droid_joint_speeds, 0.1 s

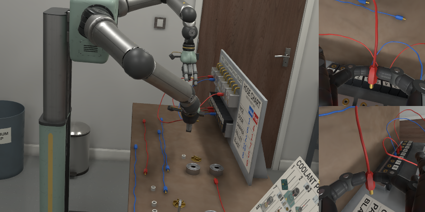R joints 74 64 -108 107 -18 17 53, 497 -140 157, 18 78 -59, 12 58 80, 7, tips 0 -17 129, 23 79 145, 0 8 129, -23 78 145. L joints 108 34 -110 113 -71 8 89, 492 130 260, 4 -6 -100, -18 98 -7, 8, tips 0 15 127, 23 -87 141, 0 -10 130, -23 -78 145. Torso joints 887. Base. Camera 235 -1805 818, 7 94 -34, 100 -4 9

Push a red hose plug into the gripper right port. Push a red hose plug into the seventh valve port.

[-0.21, -0.81, 0.03, -1.24, 0.22, 0.89, -0.21, 1.00, 0.000, 0.000, 0.000, 0.000, 0.000, 0.000, 0.000, 0.000, 0.000, 0.000, 0.000, 0.000, 0.33, -1.02, -0.66, -0.82, -0.13, 0.45, -0.55, 1.00, 0.000, 0.000, 0.000, 0.000, 0.000, 0.000, 0.000, 0.000, 0.000, 0.000, 0.000, 0.000, -0.013, 0.000, 0.000, 0.00]
